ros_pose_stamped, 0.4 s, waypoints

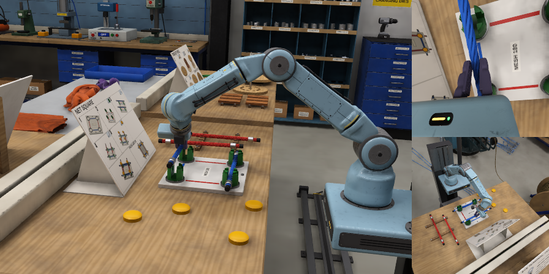R 674 -21 100, 0 -55 -84, -100 0 0, 15. Camera 388 1427 616, 14 -94 -31, -99 -16 4
pose: {position: {x: 0.6735, y: -0.0215, z: 0.1003}, orientation: {x: 0.678, y: -0.678, z: 0.200, w: 0.202}}
gripper: {position: 0.0152}

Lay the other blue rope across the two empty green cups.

pose: {position: {x: 0.6723, y: -0.0238, z: 0.0854}, orientation: {x: 0.678, y: -0.677, z: 0.200, w: 0.202}}
gripper: {position: 0.0083}
